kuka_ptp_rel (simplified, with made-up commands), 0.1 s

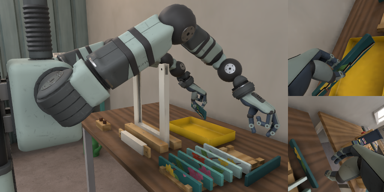R joints 126 13 30 75 70 -13 24, 596 -316 158, 0 -1 -100, 42 -91 0, 28, tips 13 19 104, 20 60 105, 6 59 105, -9 34 55. L joints 112 3 38 51 25 -25 -43, 700 73 127, -1 1 -100, -91 42 1, 6, tips 12 -28 105, 20 -46 105, 5 -47 105, -8 -35 49. Torso joints 597. Base. Camera -40 -756 422, 47 85 -21, 87 -49 -3

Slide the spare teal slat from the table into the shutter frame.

R: PTP_REL {A1 -3.39, A2 -4.13, A3 -3.95, A4 -6.91, A5 -0.09, A6 -5.77, A7 1.60}
L: PTP_REL {A1 -1.55, A2 -0.21, A3 -0.18, A4 -0.62, A5 -0.66, A6 0.85, A7 -0.12}
L: GRIP(0.0)
SET_torso({t1 0.8})
